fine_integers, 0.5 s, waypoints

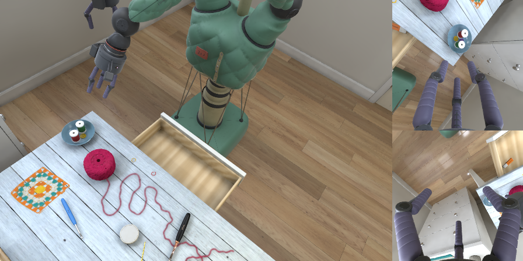R 532 -209 386, 0 0 -100, 0 100 0, 102. L 692 -101 279, 46 -13 -88, 84 -26 48, 45. Camera 1029 463 956, -52 -27 -81, -62 78 13
53242,-20882,38604,-3,-31394,-10,10193,69172,-10094,27915,21842,16147,4325,4462

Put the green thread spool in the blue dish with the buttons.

done
